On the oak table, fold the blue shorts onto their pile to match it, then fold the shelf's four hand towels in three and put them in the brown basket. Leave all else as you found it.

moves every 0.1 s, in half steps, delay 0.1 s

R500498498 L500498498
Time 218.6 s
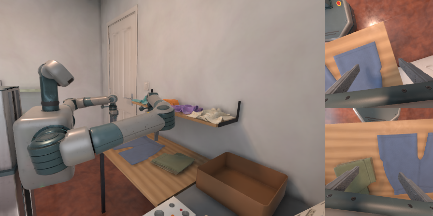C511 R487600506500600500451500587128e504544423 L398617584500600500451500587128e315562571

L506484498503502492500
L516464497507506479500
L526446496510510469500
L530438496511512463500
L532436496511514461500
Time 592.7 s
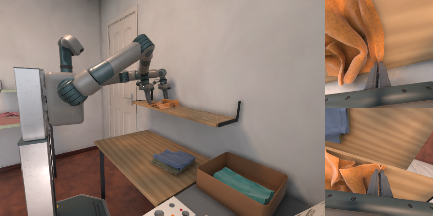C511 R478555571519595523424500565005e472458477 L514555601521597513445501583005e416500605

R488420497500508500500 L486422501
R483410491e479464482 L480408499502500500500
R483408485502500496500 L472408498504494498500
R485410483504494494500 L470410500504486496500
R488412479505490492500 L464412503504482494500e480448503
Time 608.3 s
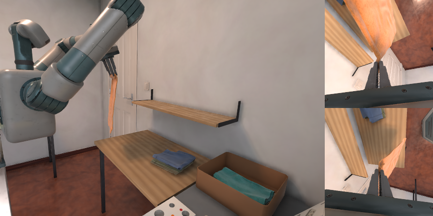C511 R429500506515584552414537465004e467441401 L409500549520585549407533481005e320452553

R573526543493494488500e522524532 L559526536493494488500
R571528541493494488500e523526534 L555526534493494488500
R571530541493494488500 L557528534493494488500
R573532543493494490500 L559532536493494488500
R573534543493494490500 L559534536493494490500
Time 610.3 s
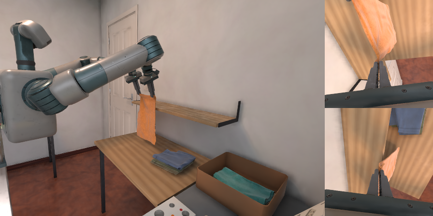C511 R486535541518589542430542442004e485471428 L455535578524589540420541457005e354479559

hold
hold
hold
hold
hold
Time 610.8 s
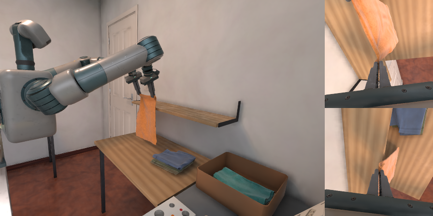C511 R486535541518589543430542442004e485471428 L455535578524588540420542457005e354480559

R498498500 L498498500
R498498502 L498498502
hold
hold
hold
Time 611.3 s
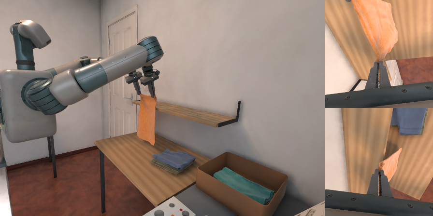C511 R487535542518589542430542442004e485471428 L456535578524588540420542457005e354480559

L496498498
hold
hold
hold
hold
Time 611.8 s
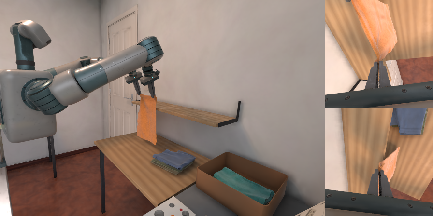C511 R486536542518589542430542442004e485471429 L456536578524588540420542457005e354480559

hold
hold
hold
hold
hold
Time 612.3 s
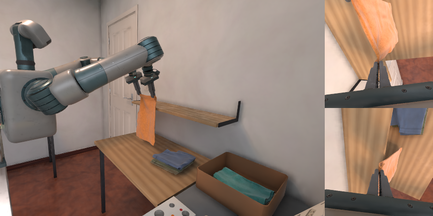C511 R487536542518589542430542442004e485471429 L456536578524588540420542457005e354480559

hold
hold
hold
hold
hold
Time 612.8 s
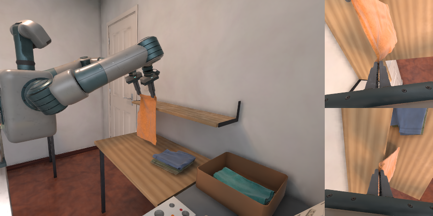C511 R487536542518589542430542442004e485471429 L456536578524588540420542457005e354480559

hold
hold
hold
hold
hold
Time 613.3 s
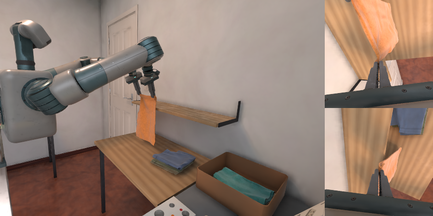C511 R487536542518589542430542442004e485471429 L456536578524588540420542457005e354480559

hold
hold
hold
hold
hold
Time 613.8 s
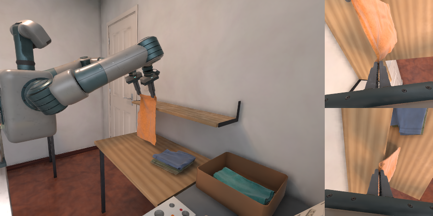C511 R487536542518589542430542442004e485471429 L456536578524588540420542457005e354480559

hold
hold
hold
hold
hold
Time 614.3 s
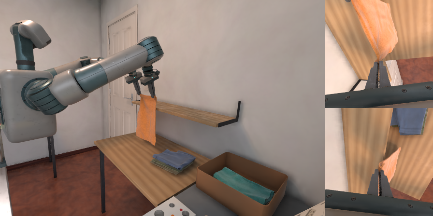C511 R487536542518589542430542442004e485471429 L456536578524588540420542457005e354480559

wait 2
R506514504 L506514506500498500500
R513532509 L513532511
R504544502 L504546504e512524505
R487546489 L487548489e495518512
R468540472 L468540474498500500500e479510516
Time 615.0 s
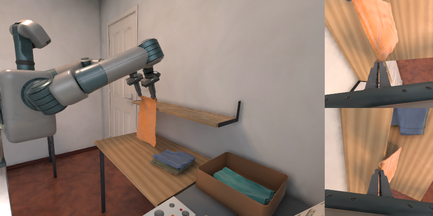C511 R488540543518589542430542442004e486474430 L457540579523588540420541456005e356482559

R455532463498498500500 L455532463
R449528460496498504500 L451526459494500504500
R449526460494500506500e503500492 L449524460494498506500
R451526459492500507500 L451524459492498507500
R451524457492500507500 L449524460492498507500
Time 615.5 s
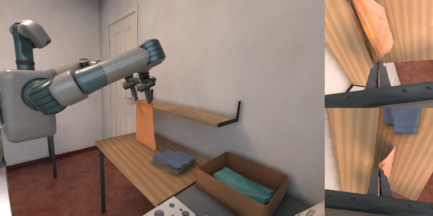C511 R480548536517589542429540442004e488475426 L449547573523589539419540456005e350483563

R451524457492500507500 L449524460493500509500
R451526459493498509500 L451526459493500509500
R453530461493498509500 L453530459493500509500
R455536461491500511500e504510500 L455536463493498511500e492508507
R457538463491500511500 L457538463491500511500
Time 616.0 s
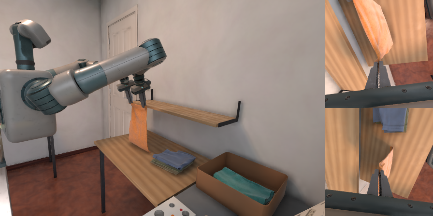C511 R470553528512592537428534440004e488475424 L439553564518592535418533454005e346484565

R457540465491500511500 L457540465491500511500
R457542465491500511500 L457542465491500511500
R457544465491500509500 L457544467491500511500
R459546467491500509500 L459546467491500511500
R459546467491498511500 L459546467491500511500
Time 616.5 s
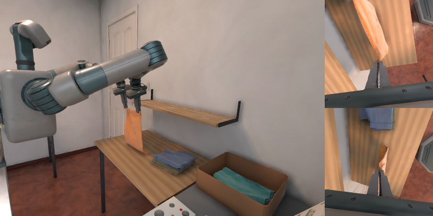C511 R461562521506595532425525439004e490477424 L431562557511595529416524452005e344487567

R461548467491498511500e507522510 L459548467491498511500
R461546467491500511500 L461548467491498511500
R461546467491500511500 L461546467491500511500
R459548467489500513500 L459546467489500513500e504522506
R462548469489500515500 L459548467487500515500
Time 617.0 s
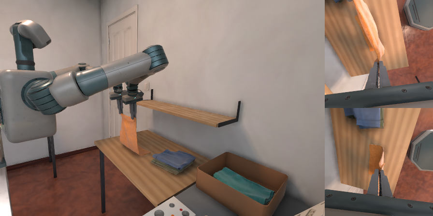C511 R454573514499597526424516437004e491481425 L423573551504597523414515451004e344492569

R462548469487500515500 L462548469487500515500
R462548469487500515500 L464548469487500515500
R462548469487500515500 L462548469487500515500
R462548469485500517500 L462548469487500517500
R464548469485500517500e507538516 L462548469485500517500
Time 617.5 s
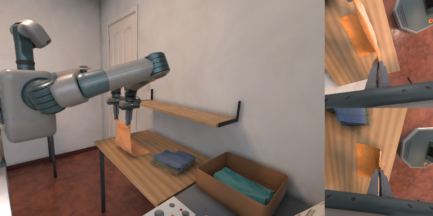C511 R446583508488598517423502436004e493488427 L415583544494599515413502450004e345497570

R466550470485500517500 L464550469485500517500
R466548472487500515500 L466548472487500515500
R474534480491500511500 L476534480491500511500
L487516489
hold
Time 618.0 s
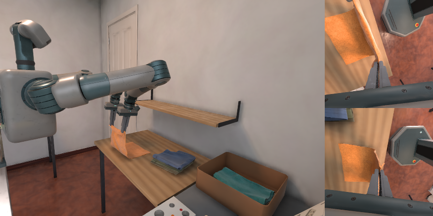C511 R439593503477597508423487437004e495495430 L408593539483598506414488450004e346505571

hold
hold
hold
hold
hold
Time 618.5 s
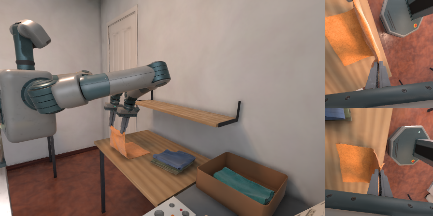C511 R438594502477597507424486437004e495496430 L408594538482598505414486451004e346505571

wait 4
R487512489498500502500 L485510489498502504500
R476526480496500506500 L474524480496502506500
R466536470495500508500 L466536474494502506500
R466540470495500508500 L464540473494500506500e498522504
R466540470495500508500 L464540473493500509500
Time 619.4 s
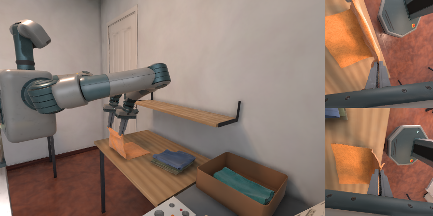C511 R435598500474596506424484437004e495499430 L405597536480598503414484452004e346507571

R466542470495500508500e501526512 L464540473493500509500
R466540470494500506500e501528512 L466540472493500509500
R466542472492500507500e501530514 L466542474495500508500
R466544472492500507500e499536518 L466544472495500508500
R466544472493500509500 L464544471494500506500
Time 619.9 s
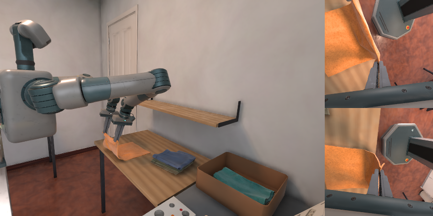C511 R429607494469595502425477438004e496504432 L398606530474597499415477452004e346513572

R466546472495500508500 L466546472494500506500
R468546474494500506500 L468546474494500506500
R479546482498500502500 L479546484
R491542493502500498500 L491544493502500498500
R511542507507500491500 L511542509507500491500
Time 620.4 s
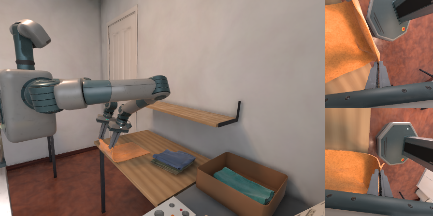C511 R422617489465593498426471439004e496512435 L391616525470595495416471453004e347520572

R526540522511500485500 L526540522513500485500
R536538531515500483500 L536538531515500483500
R541536535515500481500 L541536535515502481500
R543534535515500483500e502536498 L541534535515500483500
R541532535513500485500 L541534535513500485500e510516495
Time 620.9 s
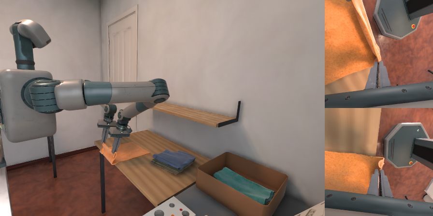C511 R427626493473596505424482437004e495516437 L397625529478598503414482452004e348525572

R541532533511500487500 L541532533511500487500e510516495
R541530533511500487500 L541530533511500487500e510512495
R541530533511500487500 L541530533511500487500
R538526531511500487500 L539526533511500487500
R528518524 L528518524
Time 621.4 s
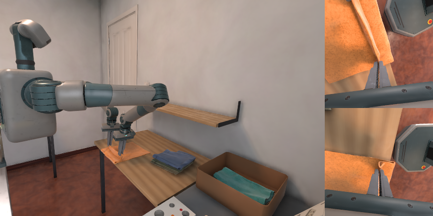C511 R436633500482598513423494436004e495521438 L405633537487599511413494451004e350528571

L513508513504502494500
hold
hold
hold
R500498498502500498500
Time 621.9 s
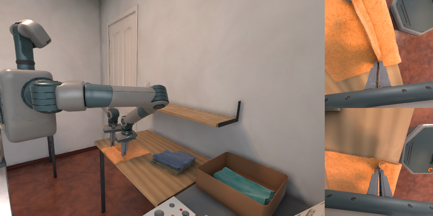C511 R440635504486598516423499436004e495523438 L409635540492599513413499451004e350530571

hold
R500498498500500498500
hold
hold
hold
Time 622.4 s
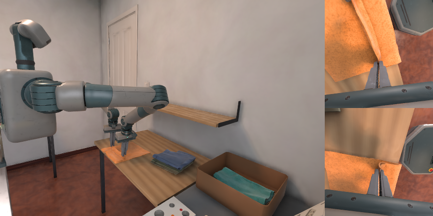C511 R440635503486598516423500436004e495523438 L409635540492599513413499451004e350530571

hold
R500498500500500498510 L500498500502498498510
R502498502500500498511 L502498502502498498511
R504498502 L504500502
R504498502500500498516 L506500502502498498516
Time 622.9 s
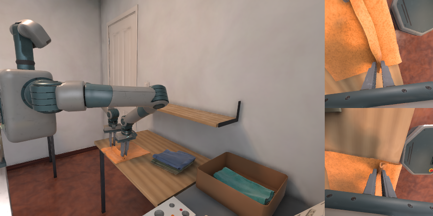C511 R440635504487598516423500436015e495523438 L409635540492599514413500451015e350530571

R504496502 L506498502500496498500
R502496504498500496539 L504496502498494498539
R502496504494500494500 L502496502496490498500
R500496502491500493500 L500496502496488496500
R498498500491500493500 L500498502
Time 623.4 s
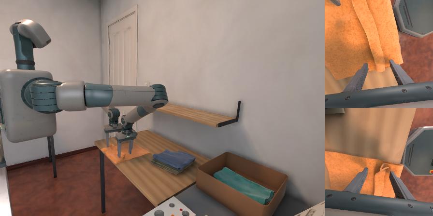C511 R442635504489598514423500436070e494522440 L411635541493599512415500447070e350530571

hold
hold
hold
hold
hold
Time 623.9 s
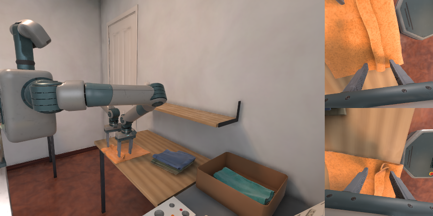C511 R441635504492599511423500436070e493521443 L411635541494599511417501445070e349530571

R496506498498500498500 L496508496496496498500
R496514496496500496500 L494516494492492497500
R498518498494500494500 L496518498490490495500
R502516502494500494500 L498514502490490495500
R507510508 L507508508
R513504511496500496500 L513504511496494496500
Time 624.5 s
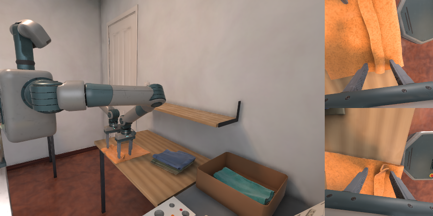C511 R441638504494600508423500436070e491522446 L410638541495600506420500441070e346533572

R517500513 L519502513e506502498
R519498515 L519500515
R519498515 L519498515
R517498515 L517498515
R517498515 L517498513
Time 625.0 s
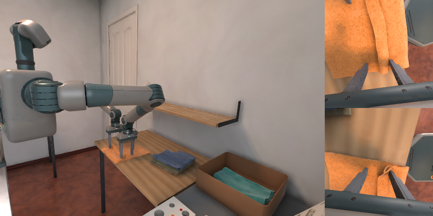C511 R445638507495600506423500436070e490522448 L414639544496600504421500438070e346534572

R517498515 L517498515
R517498515 L517498515
R519498515 L517498515
R519498515 L517498515
R519498515 L519498515
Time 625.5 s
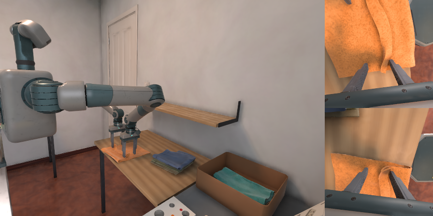C511 R449638511495600506423500436070e490523448 L418638547497600504421500439070e348534571

R519498515e496502506 L519498515
R517498515e496498506 L519498515
R517498515 L517498515
R515496513 L515496513
R513492511 L513492511
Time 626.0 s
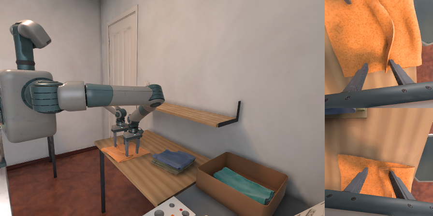C511 R453638514495600506423500436070e490523449 L422639550496600504421500439070e350535570

R511486509 L513486509
R511480507 L511480509e508486497
R509476507 L509476507
R504480504 L504480506
R502488502
